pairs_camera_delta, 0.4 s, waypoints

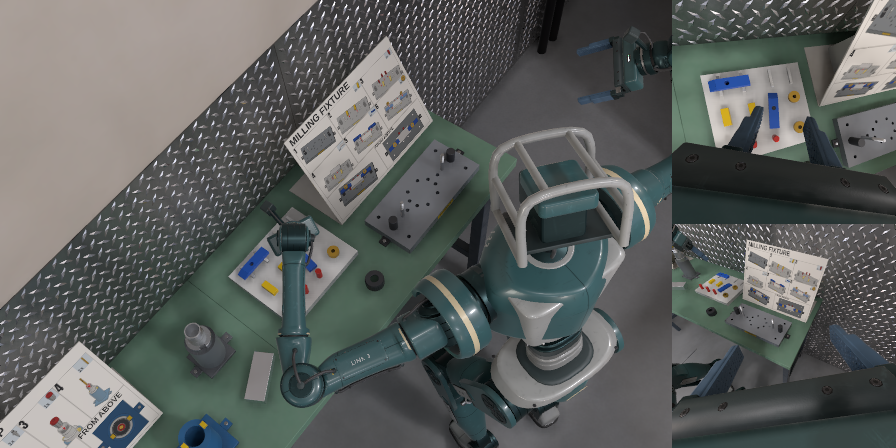R 554 -332 1630, -77 13 62, 7 -96 28, 110. L -102 23 1732, -7 -3 100, 88 -48 4, 52. Base. Camera 1721, -11 -48 -87

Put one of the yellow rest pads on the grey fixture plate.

R: position x=+0 y=+0 z=+0 | L: position x=-37 y=+56 z=+88 rotation rx=-11.8 ry=-9.1 rz=-18.7 | base forward=+0 left=+0 turn_left=+0.0
